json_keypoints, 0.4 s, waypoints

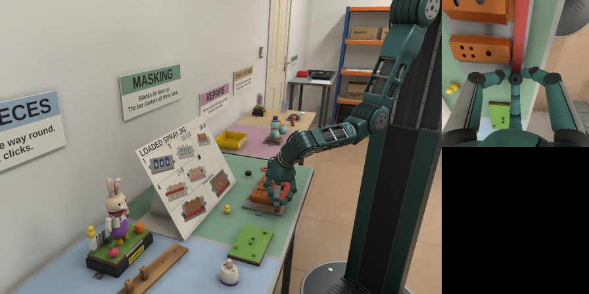R 427 -188 47, -2 -3 -100, 4 100 -3, 21, tips 0 -19 152, 17 10 152, -16 9 152. Base. Camera 1217 356 601, -65 -67 -36, -72 69 0
{"arm": {"points": [429.9, -183.7, 166.8, 426.5, -208.2, 47.6, 428.1, -167.1, 46.2], "thumb": [0.0, -18.7, 151.9], "index": [16.5, 9.5, 152.0], "middle": [-16.4, 9.5, 151.8]}, "base": [0.0, 0.0, 0.000]}

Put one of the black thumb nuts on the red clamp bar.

{"arm": {"points": [431.8, -184.1, 166.3, 418.1, -195.9, 46.9, 440.1, -180.7, 45.9], "thumb": [0.0, -11.4, 148.9], "index": [6.5, 2.5, 147.0], "middle": [-7.4, 3.4, 147.8]}}
